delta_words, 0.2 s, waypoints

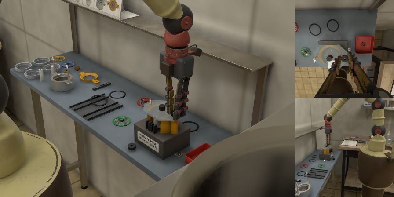R 80 597 1031, 0 100 0, 68 0 -73, 24. Camera 748, 0 48 88, 100 0 0

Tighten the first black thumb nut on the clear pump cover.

R down 1 tipaway 0 open 8
